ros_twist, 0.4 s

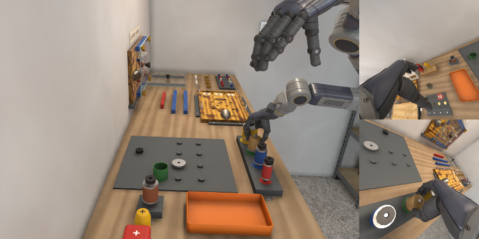R 300 -295 75, -1 0 -100, 48 -88 0, 36, tips 15 22 124, 24 73 125, 6 73 125, -10 43 56, -22 41 51. L 506 106 459, 0 0 -100, -100 0 0, 96, tips 15 12 123, 21 -106 124, 4 -106 125, -13 -107 122, -28 -104 102. Base. Camera 821 569 574, -24 -88 -41, -97 24 4

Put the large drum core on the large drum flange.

right_twist: {linear: {x: 0.001, y: 0.001, z: 0.022}, angular: {x: 0.01, y: -0.01, z: 0.01}}
right_gripper: {position: 0.043}
right_thumb: {thumb_x: -0.002, thumb_y: -0.036, thumb_z: 0.005}
right_index: {index_x: 0.002, index_y: 0.023, index_z: 0.003}
right_middle: {middle_x: 0.000, middle_y: 0.023, middle_z: 0.004}
right_ring: {ring_x: 0.000, ring_y: 0.000, ring_z: 0.000}
right_little: {little_x: 0.000, little_y: 0.000, little_z: 0.000}
left_twist: {linear: {x: 0.000, y: 0.000, z: 0.000}, angular: {x: 0.00, y: 0.00, z: 0.00}}
left_gripper: {position: 0.096}
left_thumb: {thumb_x: 0.000, thumb_y: 0.000, thumb_z: 0.000}
left_index: {index_x: 0.000, index_y: 0.000, index_z: 0.000}
left_middle: {middle_x: 0.000, middle_y: 0.000, middle_z: 0.000}
left_ring: {ring_x: 0.000, ring_y: 0.000, ring_z: 0.000}
left_little: {little_x: 0.000, little_y: 0.000, little_z: 0.000}
cmd_vel: {linear: {x: 0.000, y: 0.000}, angular: {z: 0.000}}
